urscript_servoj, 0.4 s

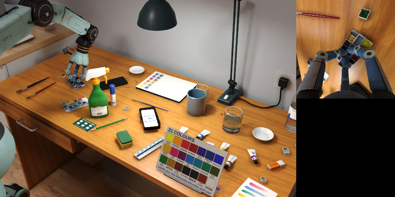R joints -6 65 56 11 73 23, 535 106 773, -39 16 -91, 84 -35 -42, 14, tips 0 -12 145, 15 6 146, -15 6 146. Torso joints 271. Base. Camera -443 -1009 1615, 68 47 -56, 56 -83 -1
servoj([-0.0985, 1.1338, 0.9744, 0.1907, 1.2815, 0.3996])
rq_move(230)
set_thumb([0.000, -0.012, 0.145])
set_index([0.015, 0.006, 0.146])
set_middle([-0.015, 0.006, 0.146])
set_torso([0.271])
set_base([0.000, 0.000, 0.0000])

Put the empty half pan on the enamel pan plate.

servoj([-0.0588, 1.0257, 1.1275, 0.1842, 1.2432, 0.3601])
rq_move(255)
set_thumb([0.000, -0.012, 0.144])
set_index([0.010, 0.006, 0.144])
set_middle([-0.010, 0.006, 0.144])
